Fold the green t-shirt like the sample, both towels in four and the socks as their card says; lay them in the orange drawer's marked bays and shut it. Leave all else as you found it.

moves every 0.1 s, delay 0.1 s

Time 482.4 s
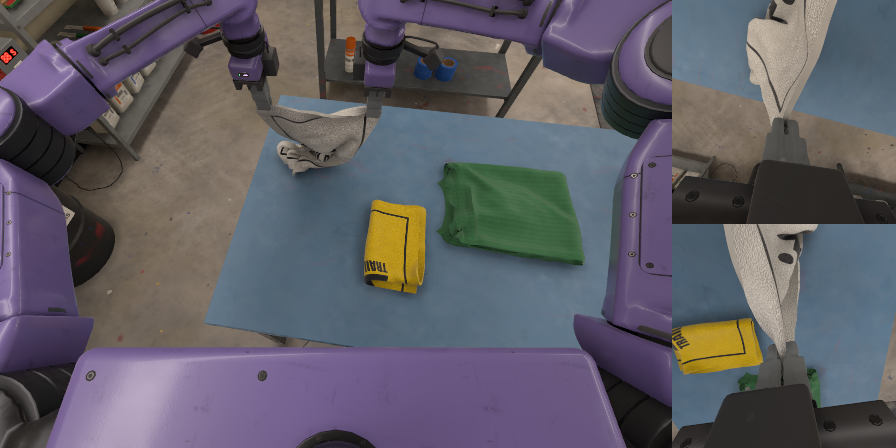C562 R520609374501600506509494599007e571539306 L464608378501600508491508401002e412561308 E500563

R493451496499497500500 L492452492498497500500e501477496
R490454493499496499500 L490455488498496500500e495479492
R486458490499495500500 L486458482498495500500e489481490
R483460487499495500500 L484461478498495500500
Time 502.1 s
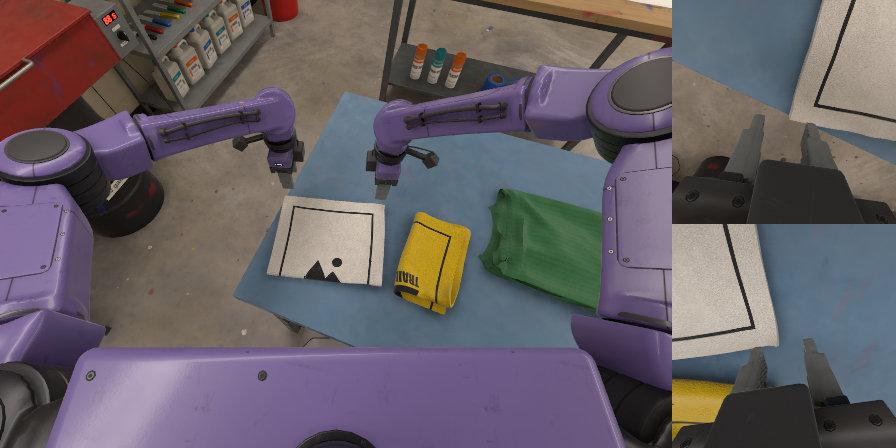C562 R529656356500600500507500600040e579552309 L472655363500600500493500400040e413576309 E500563

R482498502500482500500e492509504 L488498476500486500500
R481498502501482500500e491508504 L487498475500486500500
R481498503501482500500e490508504 L487499475499486500500
R481499503500482500500 L488499475499486500500
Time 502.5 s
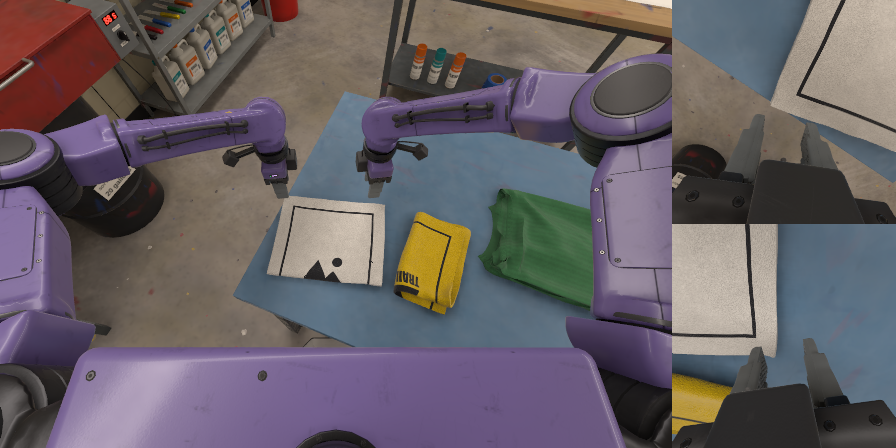C562 R523656357500600500486500599040e577555311 L468654355500600501509501400040e406573306 E500563

R481499503500482500500 L488499476499486500500e480495488
R481499502500482500500 L488498476500486500500e482498488
R482499502500482500500 L488499475499486500500
R482498502500482500503 L488498475499486500503
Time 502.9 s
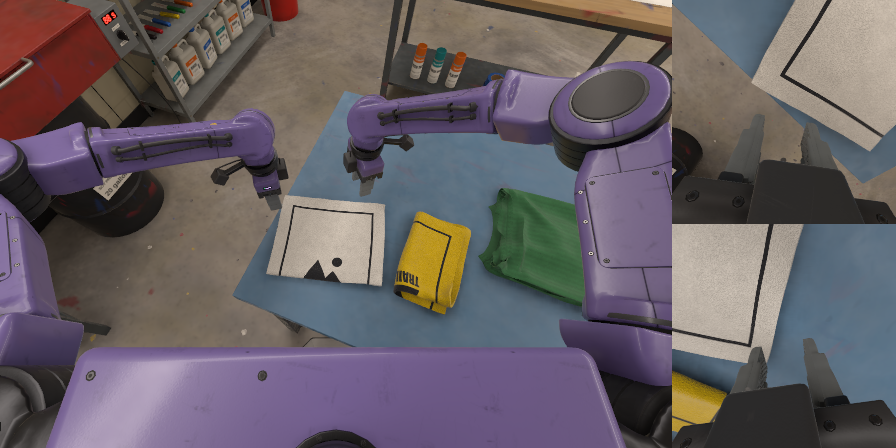C562 R517655358500600500465500594040e573558312 L463654346500600501526500403040e399571302 E500563

R482499502500482500500 L488499475499486500500
R481498503501482500500 L488499476500486500500
R482498503501481500500 L488498476500485500500
R480500501500482500500 L491501477499485500500
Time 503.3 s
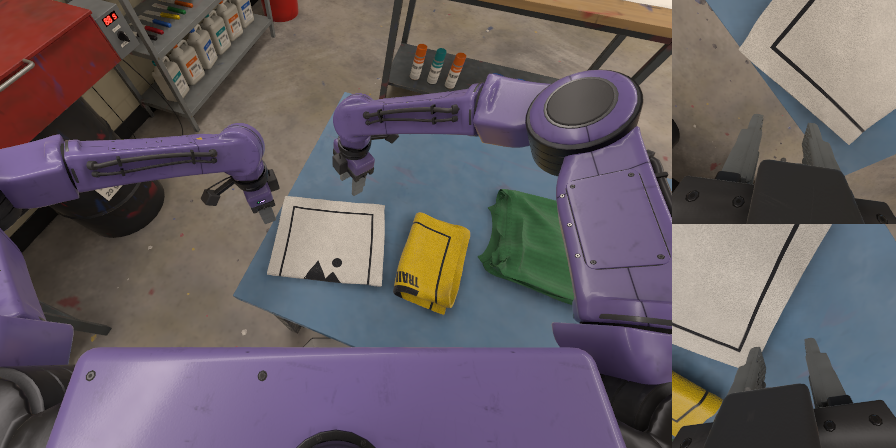C562 R510655359500600500445500583043e569560313 L459654338500600500542500409043e392570297 E500563

R477502498500483500500e485512502 L497502480499483500500
R475504496500484500500 L503505483499482500500
R474505495500484500500 L506506486499481500500
R474505495500484500500 L506506486499481500500e501502501
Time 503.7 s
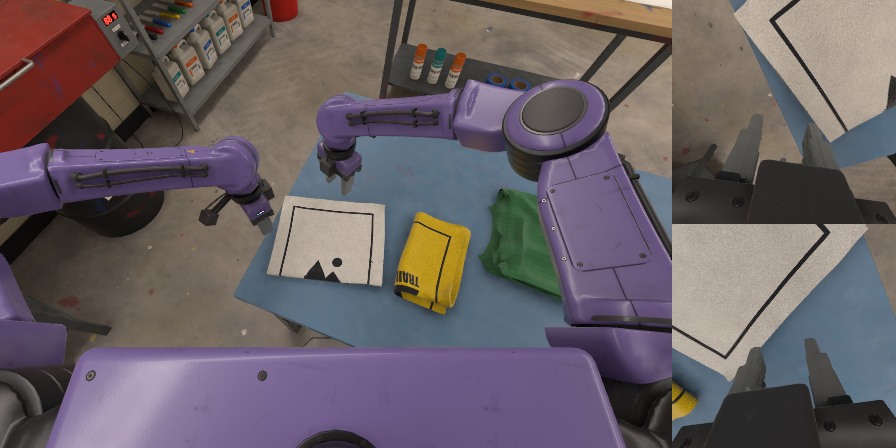C562 R502656358501600500428501570043e563564313 L458655331500600500560500420043e389569294 E500563

R473506494500484500500 L506506485499480499500e500504500
R473506494500484500500 L506506485500480499500
R473505495500484499500 L506506485500480499500
R474505495500484499500 L507506485500481500500
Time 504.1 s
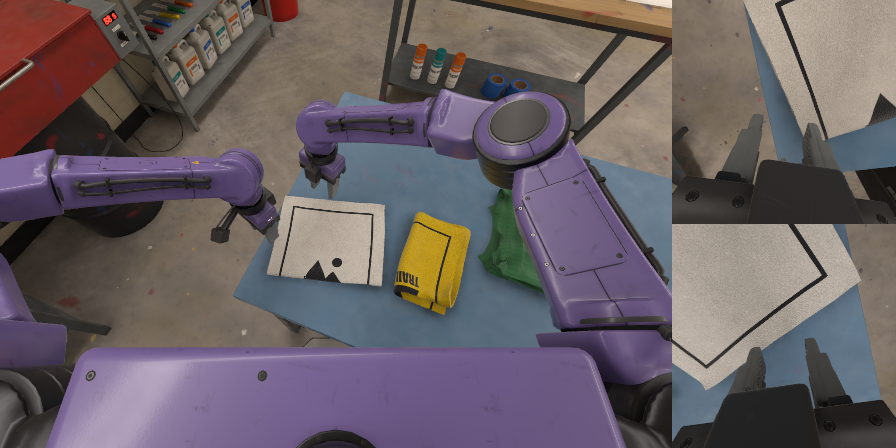C562 R493658357501600499416501554043e556567313 L460657326501600500578499437043e389570294 E500563

R474505495500484500500 L507506486499481500500
R474505495500484500500 L507506486499481499500
R474505495500484500500 L506506486500481499500e501503501
R474505494500484499500 L506506485500481499500e499504500
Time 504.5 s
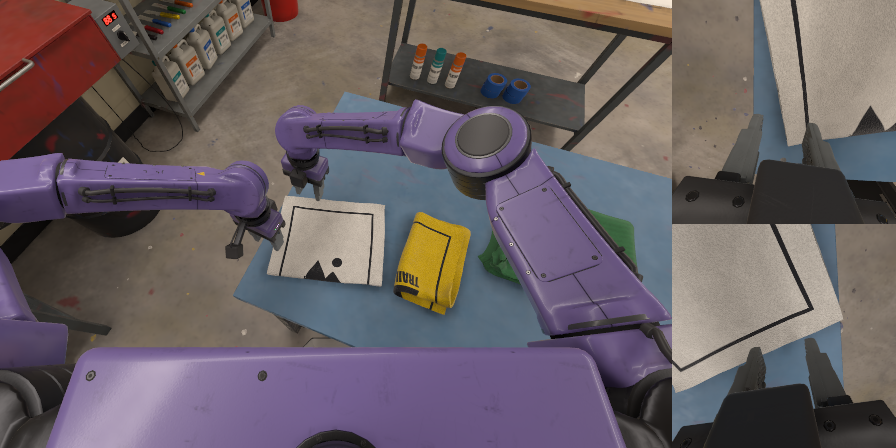C562 R483660355502600499407502537043e548571312 L462659321502600499590498457043e390569295 E500563

R473505494500484500500 L506506485500480499500e500504501
R473505494500485500500 L507506485499480499500e501503502
R474505495500484500500 L507506485499481500500
R479509496500487500500 L505509488499485500500
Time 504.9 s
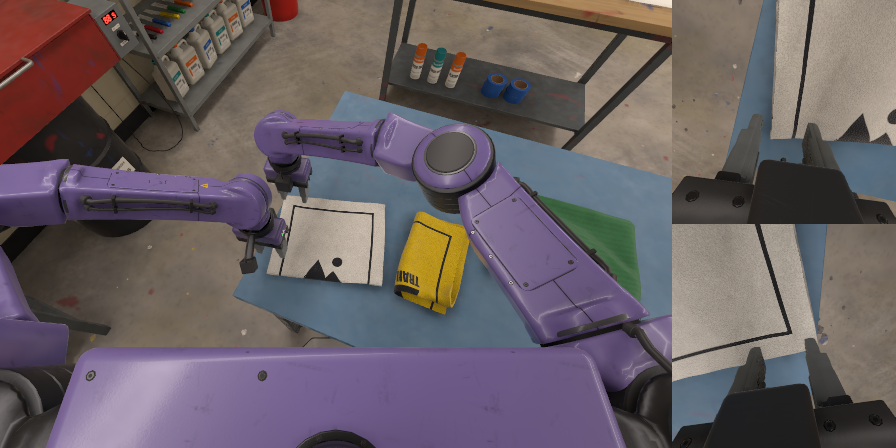C562 R474661353503600499402503518043e539575310 L465660316503600500598497480043e390570295 E500563

R487514498501492500500 L503514493500491500500
R495519499 L501519497
R499521500 L501521499e503514502
R500519500 L500519500e503514501
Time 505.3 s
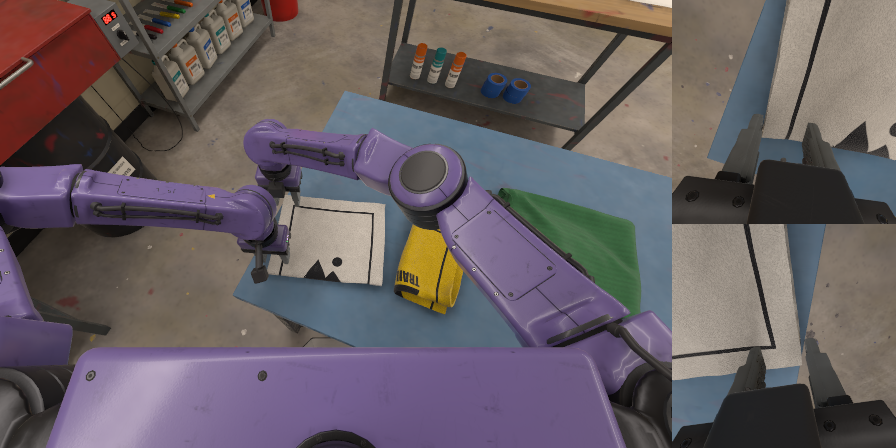C562 R470665352503600500400503509043e532581306 L466665314503600500600497491043e392571296 E500563

R500516500 L500515500e502509501
R500512501 L500512500e502507501
R500510500 L500510500e502506501
R501507500 L500508500e501503501
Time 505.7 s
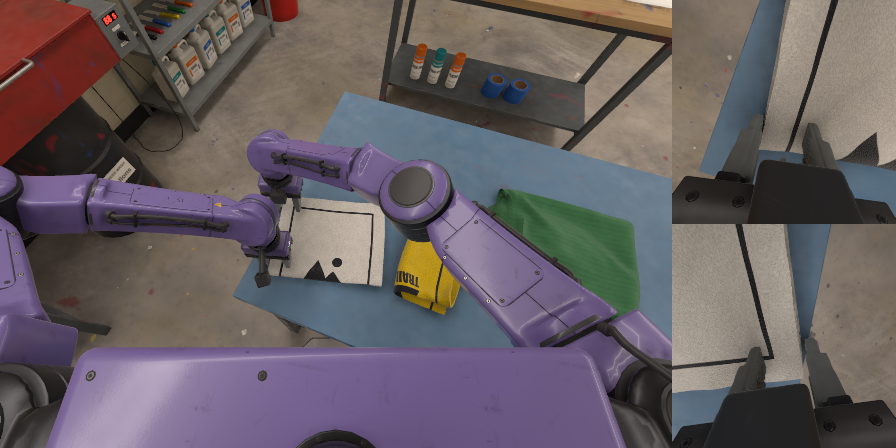C562 R470672352503600500400503509043e529585304 L466672313503600500600497491043e393576297 E500563

L500504500500500500497e502502501
R500503500500500500497
hold
hold
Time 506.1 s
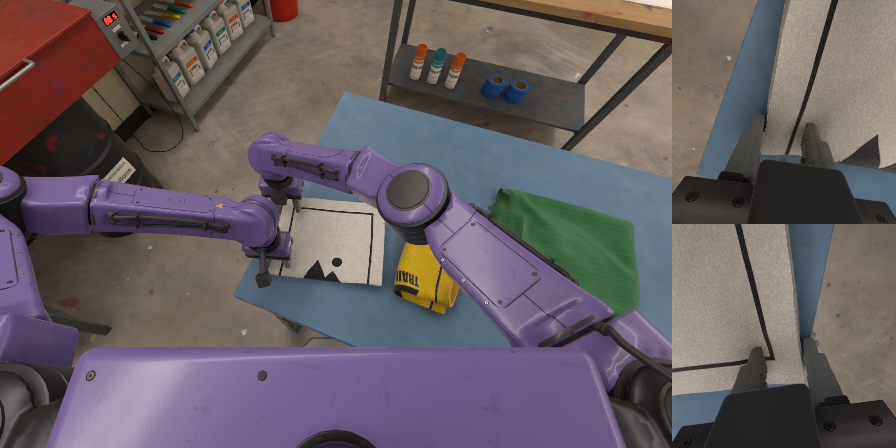C562 R470673353503600500400503509041e529587304 L466672314503600500600497491041e393577297 E500563

hold
hold
L500503500500500500503
R500503500499500500503
hold
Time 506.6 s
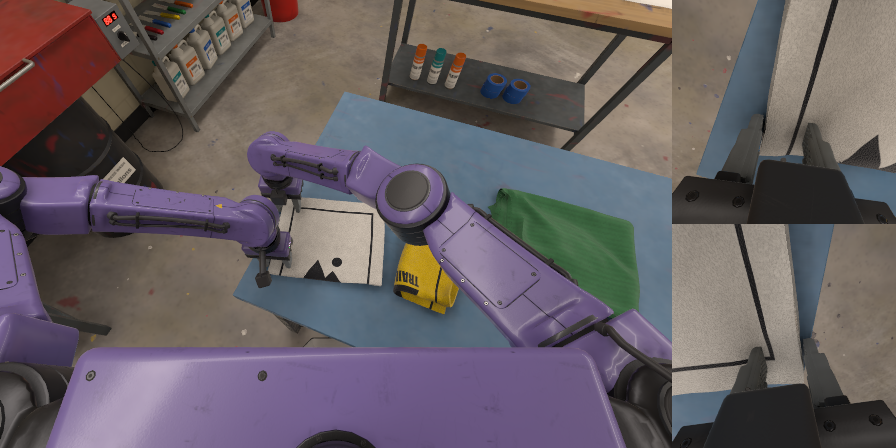C562 R470673353503600500400503509041e528587303 L466673314503600500600497491043e393577297 E500563

R500503500500500501497 L499503500500500500497
R500503500500500501500
hold
L499503500499500501500
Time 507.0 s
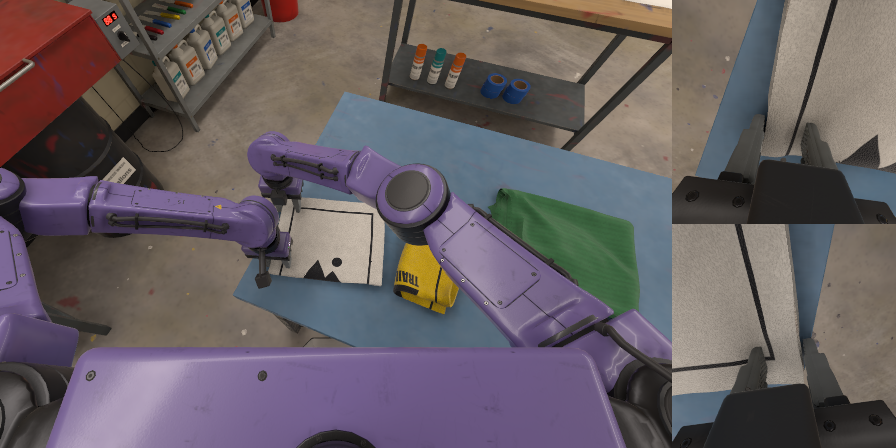C562 R470673353503600500400503509040e528587304 L466673314504600500600496491040e392577297 E500563

hold
hold
R500503500500500501503 L499502500500500501503
hold
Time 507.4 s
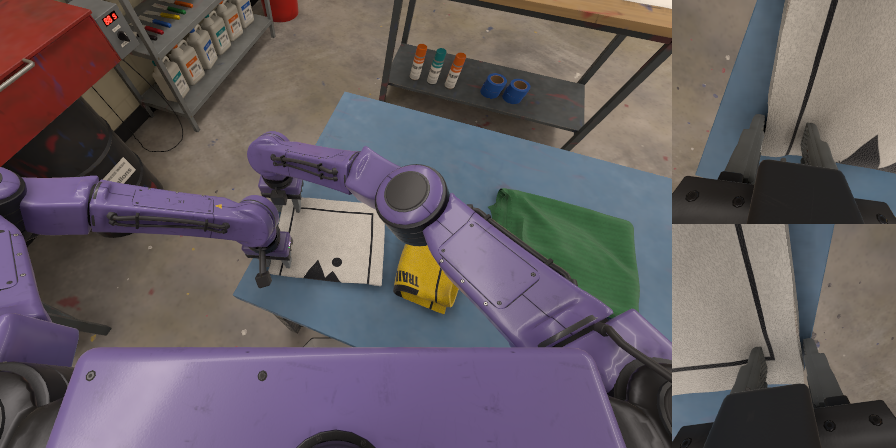C562 R470673353503600500400503509042e528587303 L466673314504600500600496491040e392577297 E500563

R500503501500500500497
L500503500499500501497
hold
hold
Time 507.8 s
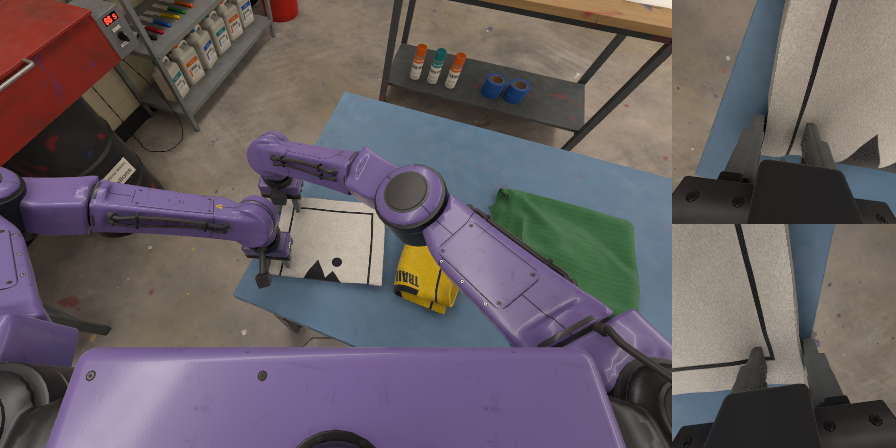C562 R470673353504600500400504509041e528587303 L466673314503600500600497491041e392577297 E500563

hold
Re503504500
R499503500499500501503
Re505511499 L499503500500500500503
hold
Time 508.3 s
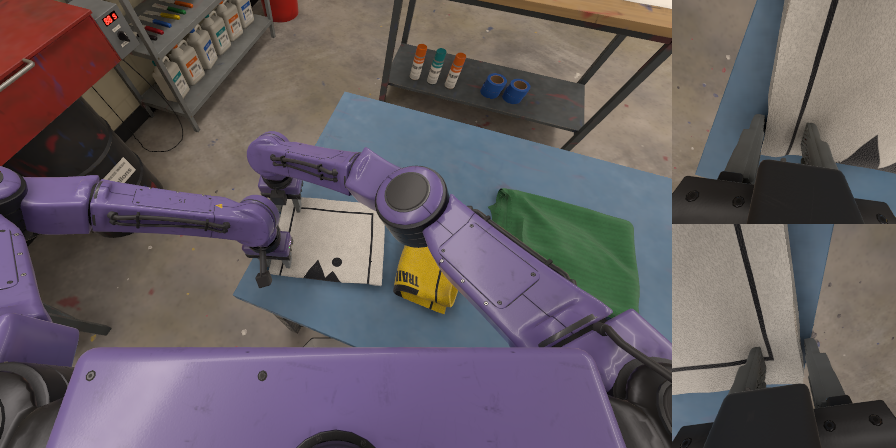C562 R470673353503600500400503509044e528588303 L466673314503600500600497491041e393577298 E500563

R500503500500500500497e505512498 L499503500500500500497
R501503500e502510499 L500503500
R501503501500501499496e500508496 L500503500500500499495
R501503501 L501503500
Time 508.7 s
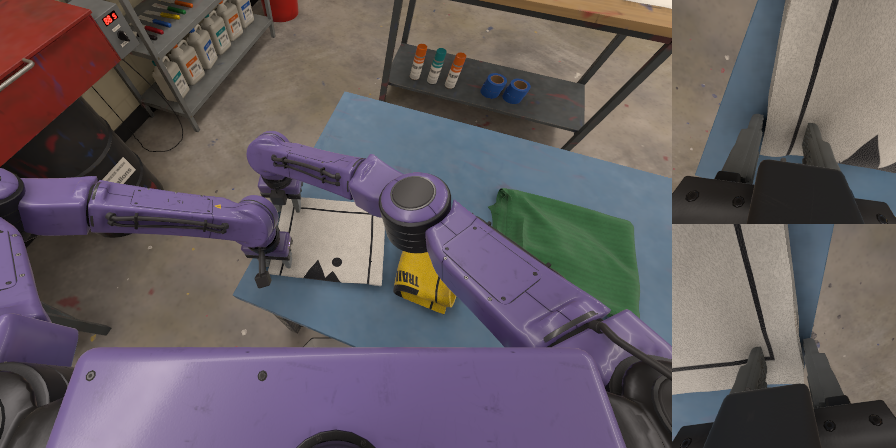C562 R470673353504600500400504509041e529591303 L466673314504600500600496491044e392577297 E500563

R501503501500500500495 L501503500499500498490
R502503500500500500500 L501503500
R502503500500500500495 L502503500499500499497
R503503500 L503503500
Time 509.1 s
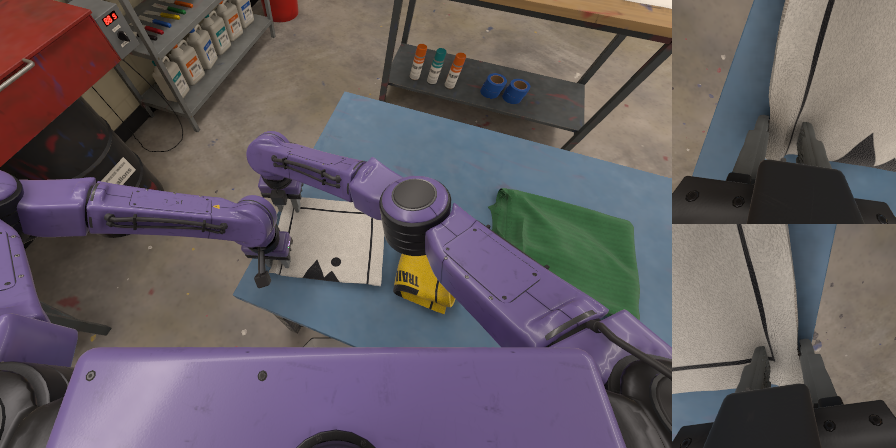C562 R470673353505600500401505509034e529592302 L466673314506600500599494491032e392577297 E500563

R503503500499500500495 L503503500500500500494
R504503500 L504503500
R504503500499500500495 L503503500500500500495
R505503500 L504503500
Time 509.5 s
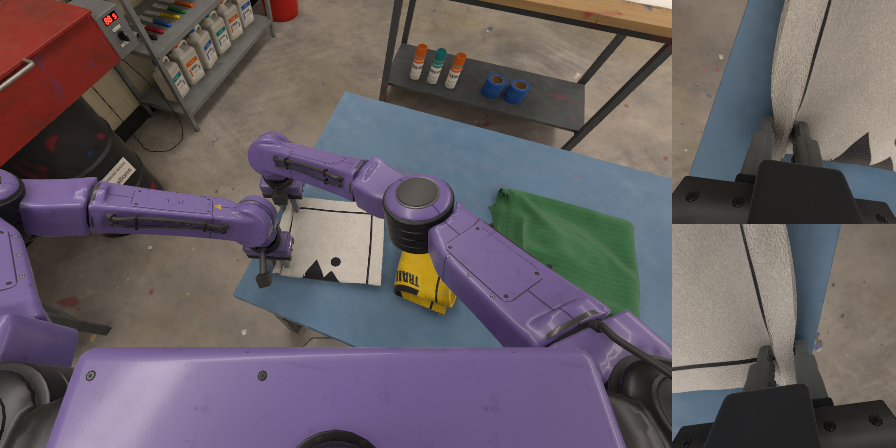C562 R471673352505600500401505509024e530591303 L467673314507600500599493491023e392577297 E500563

R505503501500500500494 L503503500499500500495
R505503501500500499500 L504503500
R505503501500500499494 L504503500499500500494
R505503500 L505503500
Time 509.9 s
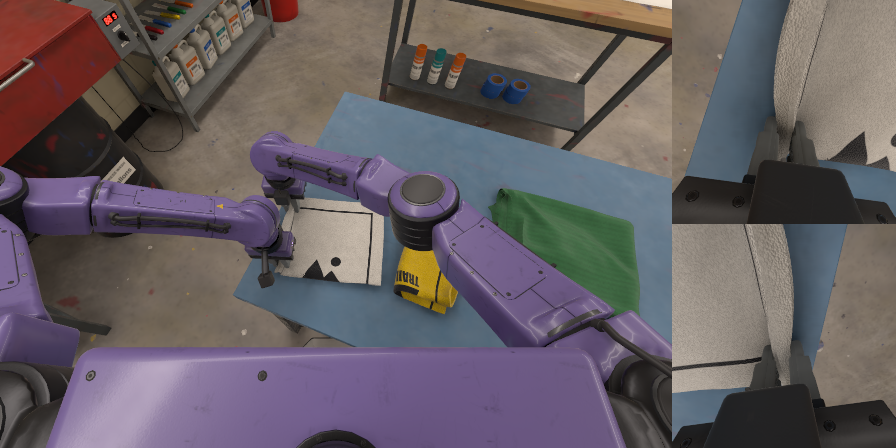C562 R472673352506600500401506509015e532591304 L469673314507600499599493491015e393577298 E500563

R505503501500500500493 L504503500500500499494
R504503501500500500493 L503503500500500500494
R503503501500500500494 L502503499500500500495
R502503501499500500494 L501503499500500500495
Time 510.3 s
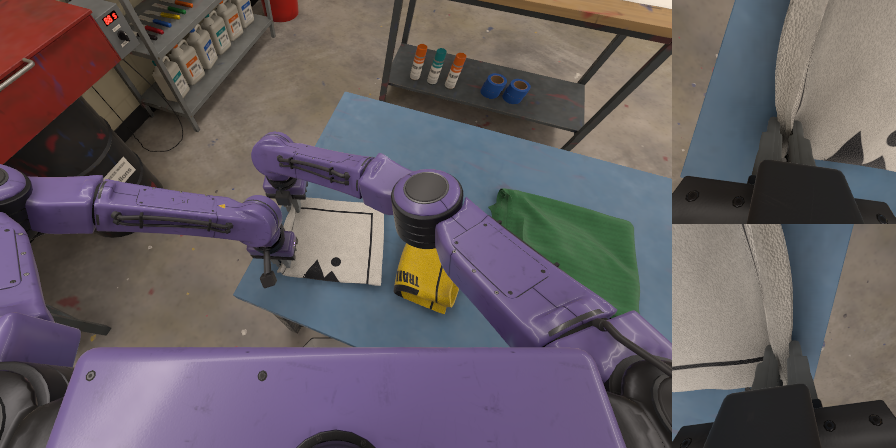C562 R473673352506600500401506509012e534591305 L470673314508600500599492491010e394577298 E500563

R502503501499500500494 L501503500499500500495
hold
hold
hold
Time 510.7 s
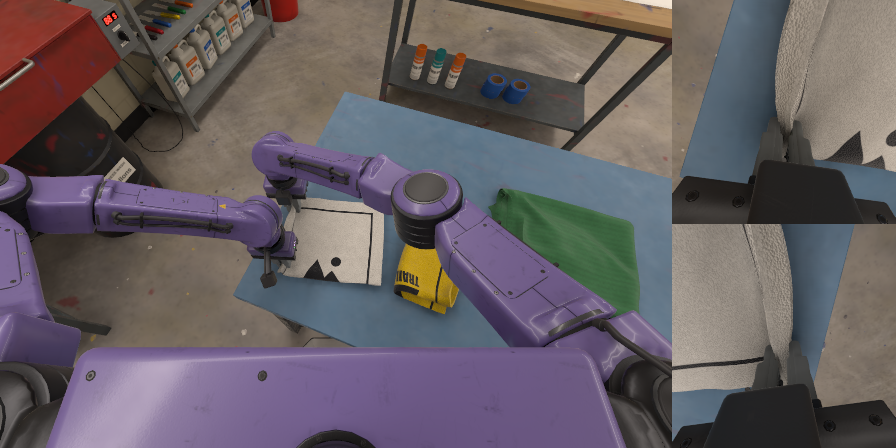C562 R474672352507600499401507509012e533591305 L470673314508600499599492491009e394577298 E500563

R503495501500500501500 L502495499500501501500
R505486500500500502500 L504486499500501502500
R507479500500500503500 L505479499500500503500e504489504
R508475500500501504500 L507475500500500504500e506486506
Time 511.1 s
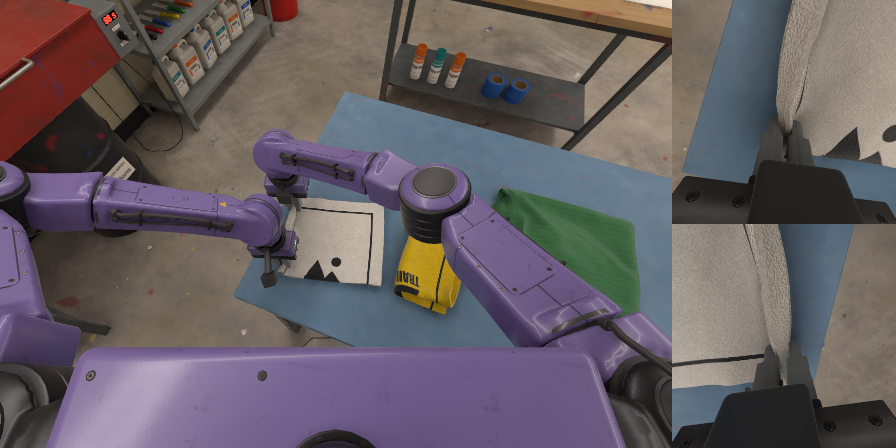C562 R475670352505600500401505509012e536590306 L471670313507600499599493491009e394576298 E500563

R512472499500501505500 L512473499500500505500e512486510
R517470498500500505500e540485513 L517471498501500505500
R522469498500500506500 L521470498501500506500
R525471498500500506500 L524471498500500506500
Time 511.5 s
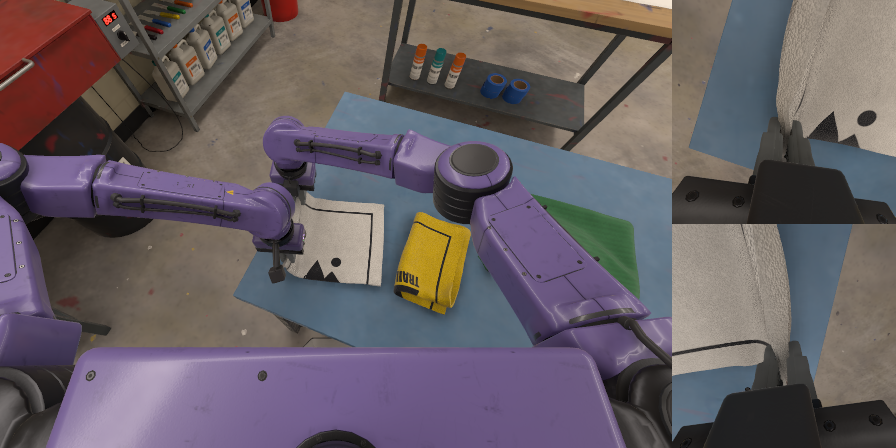C562 R479661351500600500400500509012e548584311 L475660313502600500600498491009e398571301 E500563

R529474498500500506500 L528474498500500506500
R532479497500500506500 L532479497500500506500
R535483497500500506500e549492499 L534483496501500506500e544487518
R536485497500500505500e548495496 L535486496500500506500e545490516
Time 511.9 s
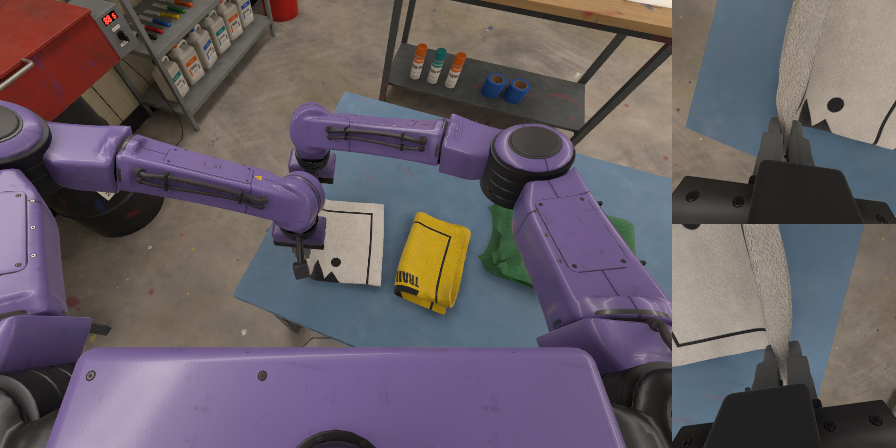C562 R489652351493600501401493509012e564579313 L485652312494600500599506491009e409564307 E500563

R537492497500500505500e545499493 L536492497500500505500e545495513
R537499497500500504500e541502491 L537499497500500505500e546498511
R537504497500500504500 L537504497501500504500e547502509
R536507497500500504500 L536506497501500504500e547504506
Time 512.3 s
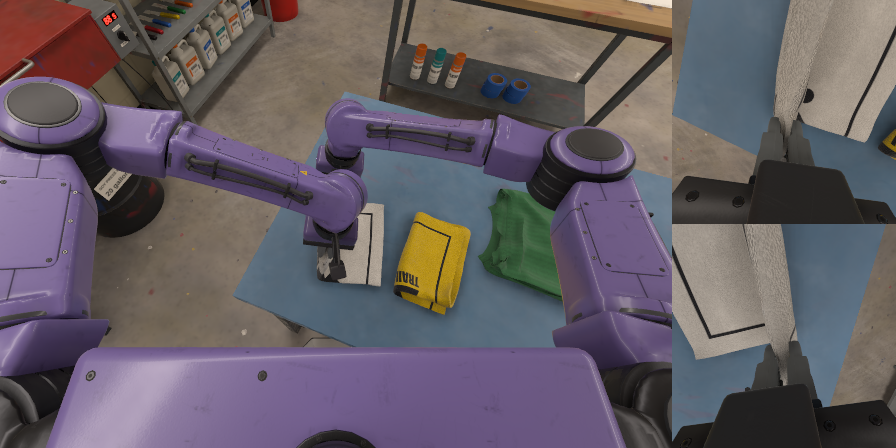C562 R501650349487599502401487509012e580578311 L497649311488599501599512491009e424561312 E500563

R533511497500500504500 L533511497501500504500e542507504
R530516497500500504500 L530515497500501504500e541512502
R528518497500500504500 L528518497500501504500e538513500
R526520498501500504500 L525520497500500503500e534516499
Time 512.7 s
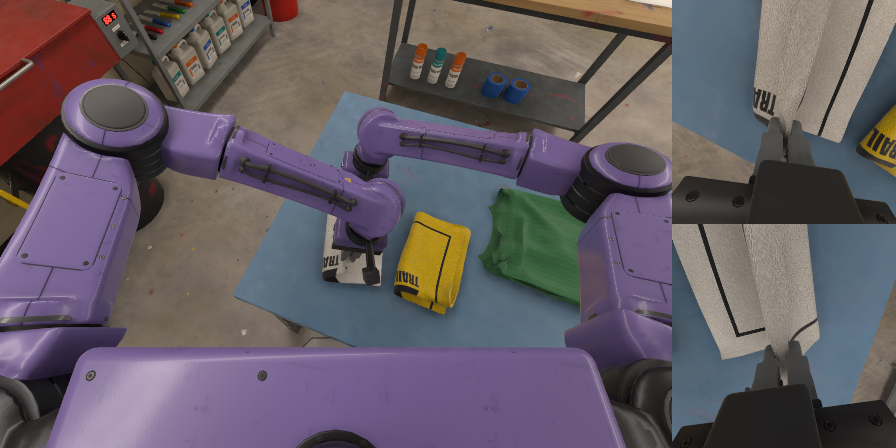C562 R513654348482598502402482509012e592580307 L509653310483598501598518491009e440564314 E500563

R520519498500500503500 L520519498501500502500
R514518499 L514518498
R509518499 L509518499
R507516500 L507517500
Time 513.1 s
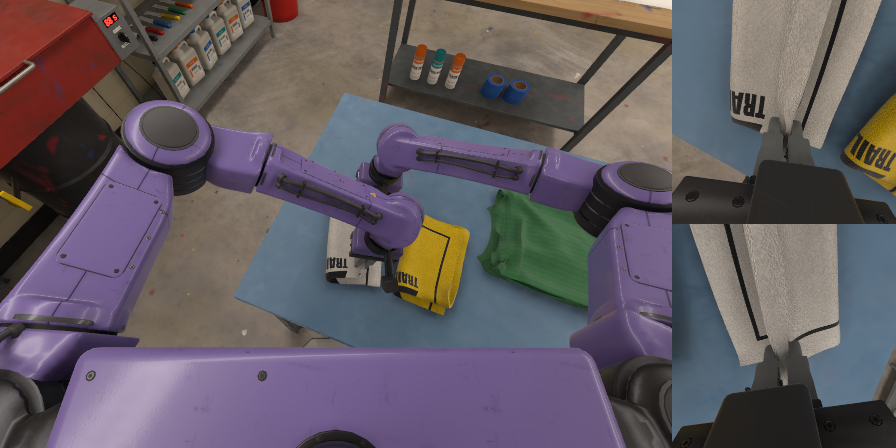C562 R519662348479598502403479509012e598584303 L515661309480598502598520491009e450570313 E500563

R505511500e504508497 L505511500
hold
hold
R500499500
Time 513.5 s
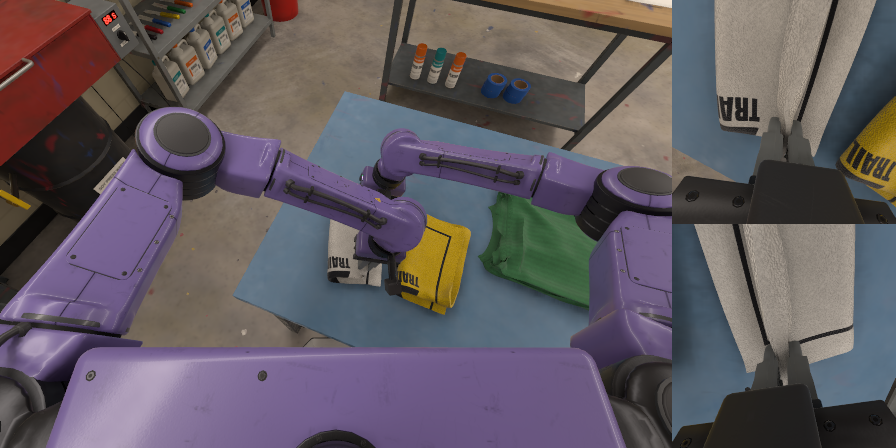C562 R521664348479598502403479509012e599585301 L517663309480598502598520491009e453572313 E500563

hold
hold
hold
R502503500 L501504499
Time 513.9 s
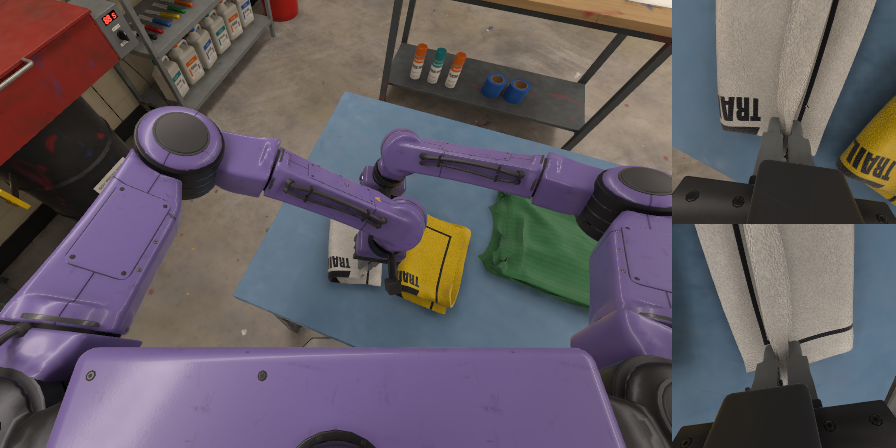C562 R521664348479598502403479509012e600586302 L517663309480598502598520491009e453572313 E500563

R504506499 L502506499
R506508499 L503508499
R506508499 L503508500
R505506500 L502506500
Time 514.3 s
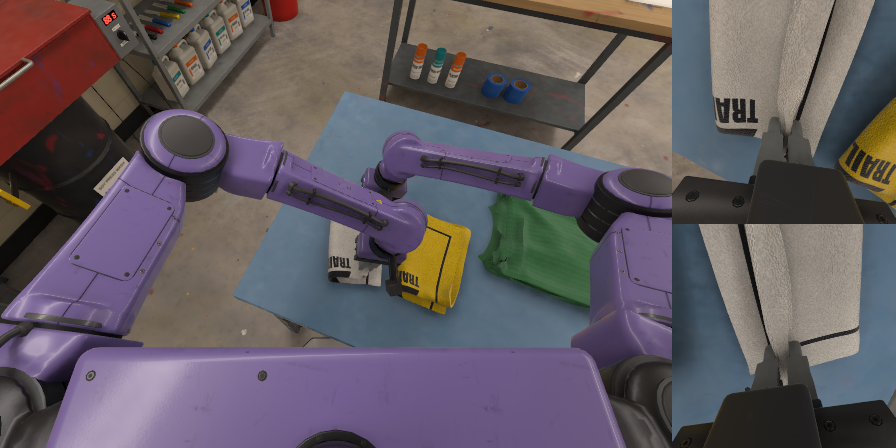C562 R523666347479598502403479509012e600586301 L518665309480598502598520491009e454573313 E500563

hold
hold
hold
R501500500500500500508 L502500499500500500510
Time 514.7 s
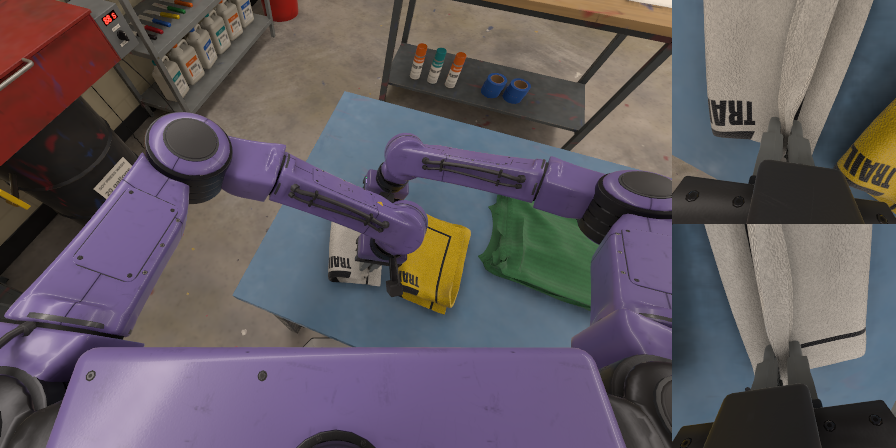C562 R524667347479598502403479509012e600587301 L519666309480598502598520491009e455574313 E500563

R503500500500500499510 L504500499500500499513
R505500499500500499507 L505500499
R505500499500500498510 L505500500500500498510
R505500499 L505500500
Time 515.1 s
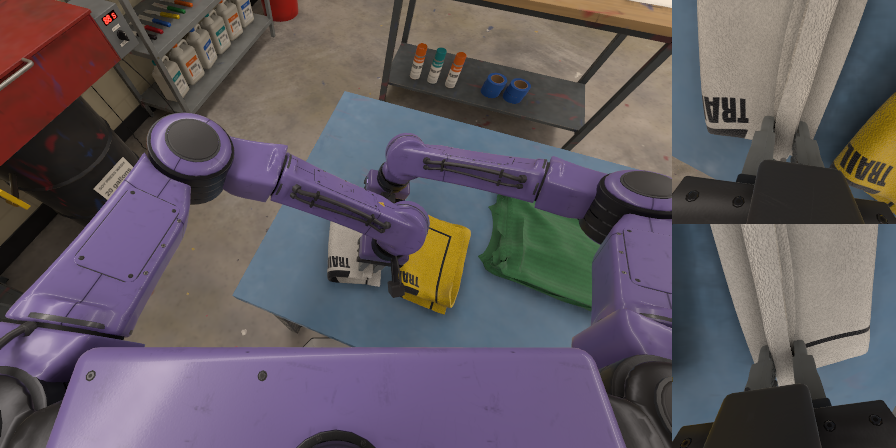C562 R525667347480598502403480509021e601586300 L520666308481598502598519491032e455574312 E500563

R505500499500500498510 L505500500500500498508
R506499499500500498500 L506499500
R507498499500500498508 L507499499499500498508e499504500
R508498500500500498500 L508498499499500498500e499505500
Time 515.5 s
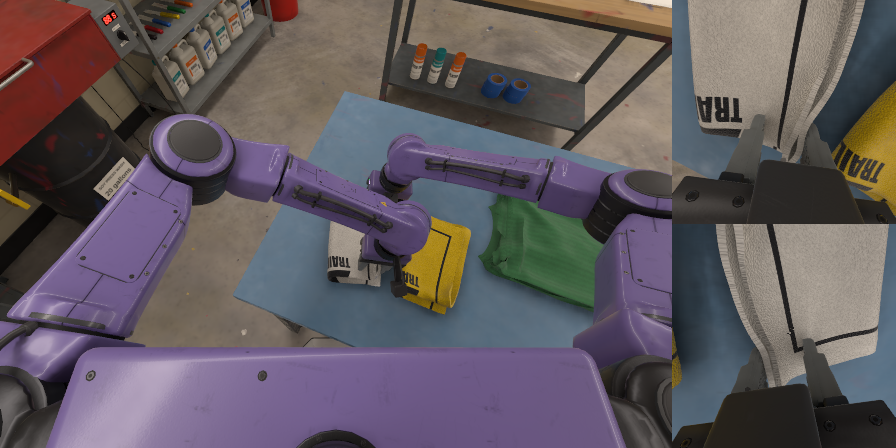C562 R527667347482598502402482509048e601586300 L522666308483599502598517491048e456574312 E500563

R508498499500500498508 L508498499500500497507
R508498499500500498500 L508497499
R508498499500500498500 L508498499500500498500
R511498499500500498500 L510497499500500498500
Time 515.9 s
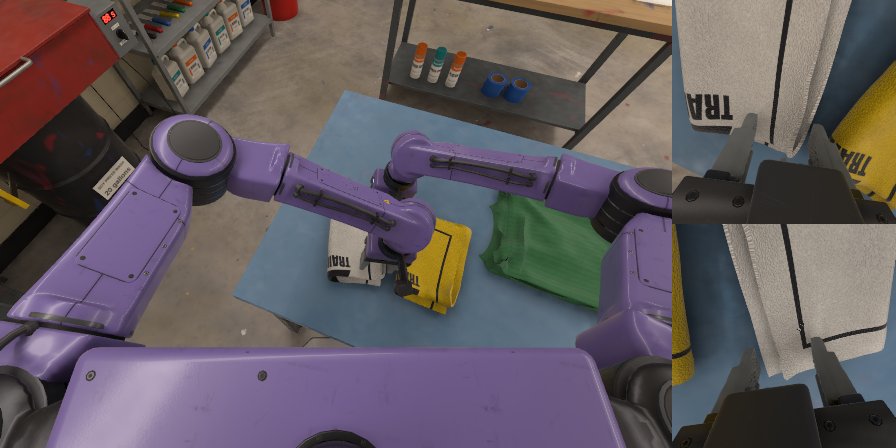C562 R530665347484599502402484509055e603584300 L525664308486599502599514491055e456574312 E500563

R513496499499500498500 L513497499
R515496499499500498500 L515496499500500498500
R515495499500500498500 L516495498
R515496498500500498500 L516495498499500498500
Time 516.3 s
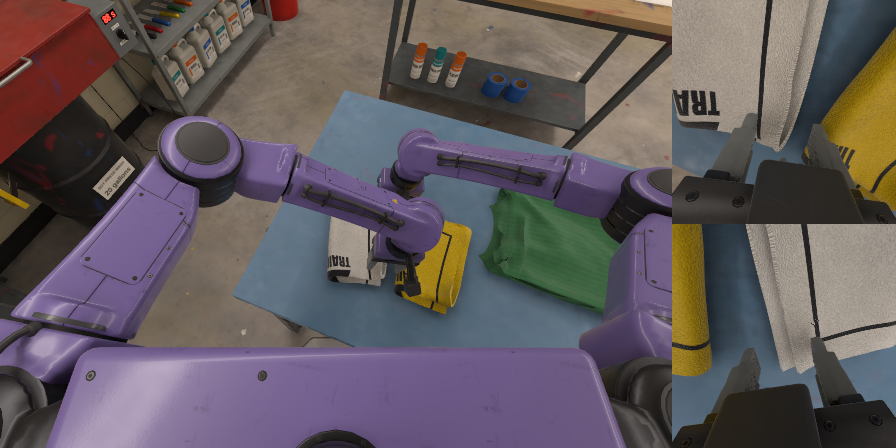C562 R534664347487599501401487509055e605583299 L529663308488599501599512491055e459574311 E500563

R515494498500500498500 L515493498500500498500e508502497
R512488499499500497500e506494495 L511488499500500497500e502499500
R508480499500500497500 L508480500500500496500e496493501
R505476499499500496500e503491499 L505476500500500496500e492488504
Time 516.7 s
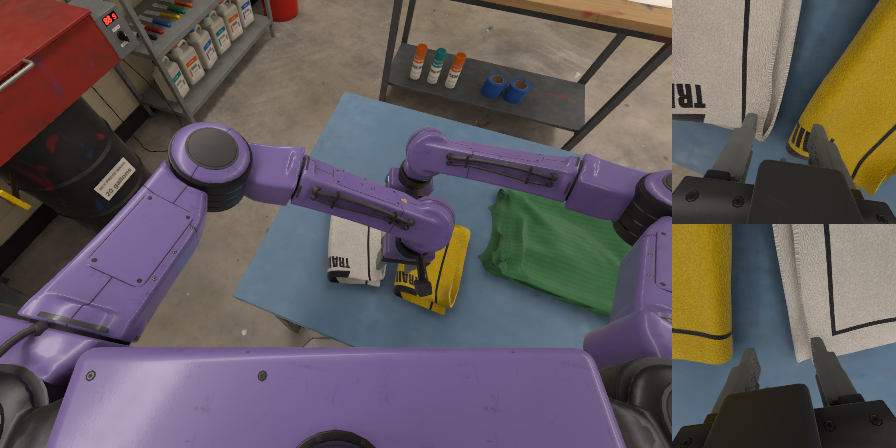C562 R539663346489599501401489509055e607582297 L534662307490600501599510491055e461576311 E500563

R504474500500500496500 L504474500500500496500e493488503
R503483500 L502483499e495491502
R501490500 L501490500
hold
